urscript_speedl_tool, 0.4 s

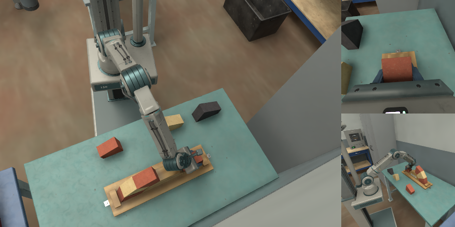R 248 1148 322, 58 76 28, 44 0 -90, 55. Base. Camera 1234, 10 90 43, 99 -11 0

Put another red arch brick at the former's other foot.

speedl(in_tool([-0.041, -0.001, 0.052, 0.00, 0.00, 0.00]), a=5)
rq_move(155)
set_base([0.000, 0.000, 0.000])
